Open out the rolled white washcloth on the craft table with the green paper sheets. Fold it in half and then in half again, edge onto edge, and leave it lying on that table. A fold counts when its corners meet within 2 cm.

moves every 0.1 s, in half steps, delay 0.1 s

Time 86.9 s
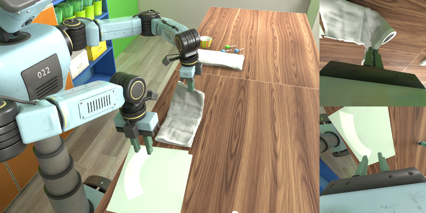C537 R485642387513599495592486465030e425576337 L528643471512599509531487594004e487597531

L473508421514496495500
L472520425512496495500e525496424
L476532434512498497500e520488425
L479534442510498497500e513500437
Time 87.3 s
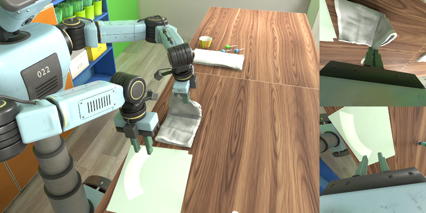C537 R485642387513599495592486465030e425575337 L521645452516596522527474593004e494597513

L482534454506498499500e508512451
L489524467502498498500
L493514483
hold
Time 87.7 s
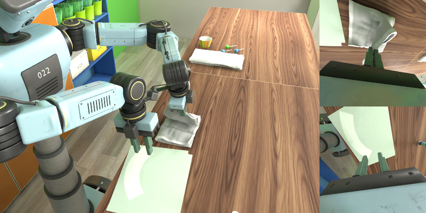C537 R485642387513599495593486465030e425576337 L518651443516595527526469592004e496598502

hold
hold
L500500500502500500500
hold
L500502498
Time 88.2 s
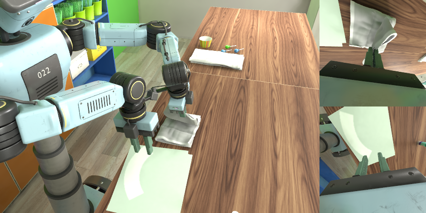C537 R485642387513599495592486465030e425576337 L518652443516595527526469592004e496598501

L497508488502500498500e501496488
L490518475504500498500e503490470
L489528469504500498500e503492462
Re500498502 L488536473504500498500e501508466
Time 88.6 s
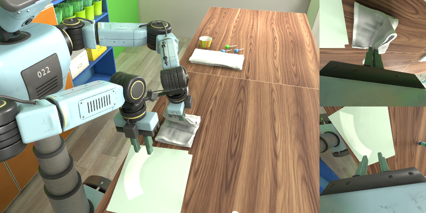C537 R485642387513599495592486465030e425575337 L517654440517594529525468591004e497597497

L492538481
L495532486
L497522494
hold
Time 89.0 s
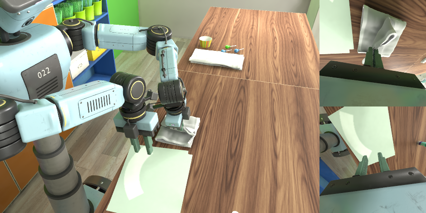C537 R485642387513599495592486465030e425575337 L515662435517594531525466590004e497600491

hold
hold
L500500500
L500504498502500500500
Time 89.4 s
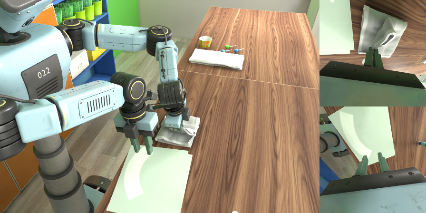C537 R485642387513599495592486465030e425575337 L515662435517594530525466591004e497601491

L500512498506500499500
L498518496510500497500
L499522494510500497500
L499522494510500497500
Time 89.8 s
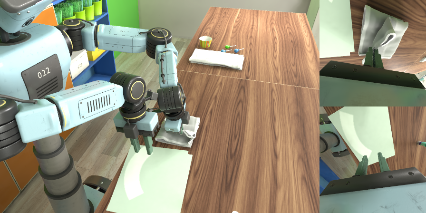C537 R485642387513599495592486465030e425575337 L515665434518592535525461589004e496602488

L498520496510500497500
L498516498508500497500
hold
hold
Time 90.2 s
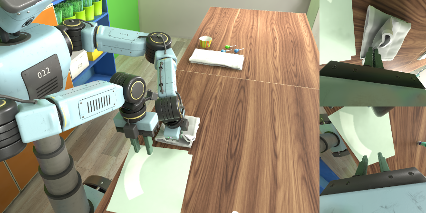C537 R485642387513599495592486465030e425575337 L515669434520589541524455586004e496604483

hold
hold
L498498496500500500526
L499496494498500502500
L499494494496500502500
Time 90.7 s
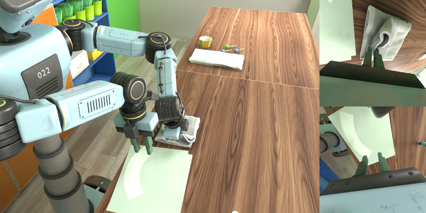C537 R485642387513599495592486465030e425575337 L515669433520589541524455586014e496604483

L499492494496500502500
L499492494494500501500
L498488496492500501500
L496476496486500505500
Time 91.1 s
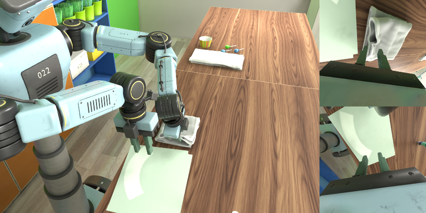C537 R485642387513599495592486465030e425575337 L514667432519590538524458587030e496604484

L495460494479500506500
L496446496473500508500
L498440500469500509500
L500446504473500510500e499478558
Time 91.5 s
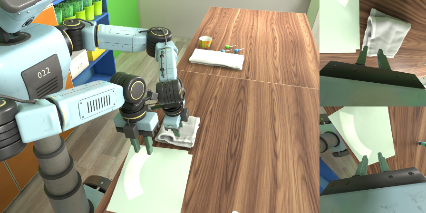C537 R485642387513599495592486465030e425575337 L513659431515596523526473593030e497601491

L499460506479500506500e498482542
L500480502490500503500
hold
hold
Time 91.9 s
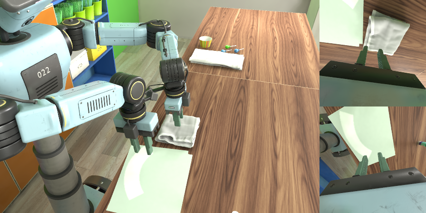C537 R485642387513599495593486465030e425575337 L513650432511599508527489596030e496597500

hold
L493492509498500500500
L488484521496500502500
L481470536496500502500
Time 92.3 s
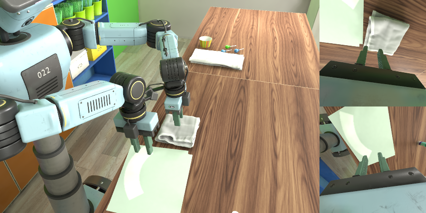C537 R485642387513599495593486465030e425575337 L513649432511599508527490596030e496597501

L472460548494500501500
L467454557494498501500
L465452561494500503500
L467452557494500503500
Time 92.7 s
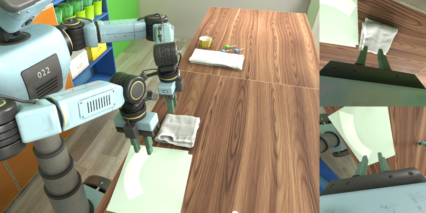C537 R485642387513599495592486465030e425575337 L507641442510599503527494596030e494594514

L472458550494500503500
L479470538496500502500
L486480525498500502500
L493490511
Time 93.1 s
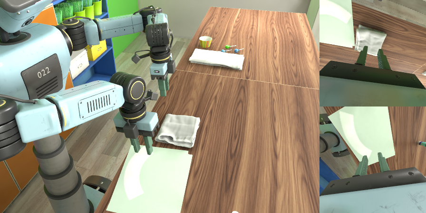C537 R485642387513599495592486465030e425575337 L500633453509600498527499596030e489592526

hold
hold
hold
hold
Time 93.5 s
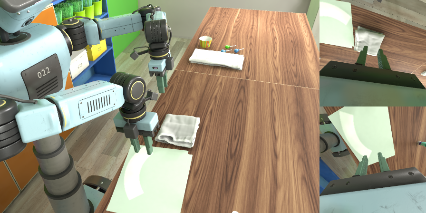C537 R485642387513599495592486465030e425575337 L499631454508600498527500596030e488591528

hold
hold
hold
hold
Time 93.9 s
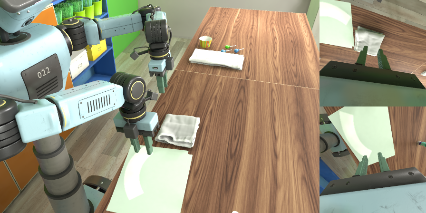C537 R485642387513599495592486465030e425575337 L499631454508600498527500596030e488591528

hold
hold
hold
hold
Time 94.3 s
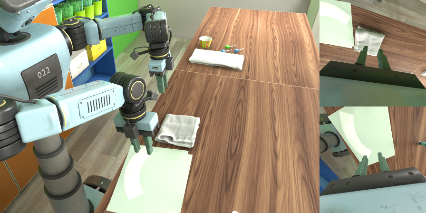C537 R485642387513599495592486465030e425575337 L499631454508600498527500596030e488591528

done
